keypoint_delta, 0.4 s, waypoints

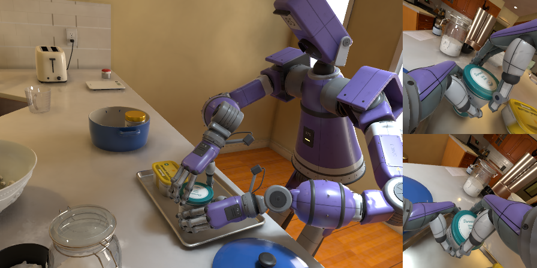R 36 476 720, -4 100 -5, -66 -6 -75, 96, tips 15 -13 123, 21 100 126, 4 104 125, -13 105 121. L 40 526 719, -65 50 58, 66 0 75, 87, tips 15 3 124, 21 -100 126, 4 -98 125, -12 -98 122. Camera 588, 4 39 92, 99 -11 0

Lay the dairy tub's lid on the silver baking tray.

R500501500495499494507500508t500512502i500495501m501493500r500492501 L500500500485500482516500517t500476500i500508502m500508501r500503500
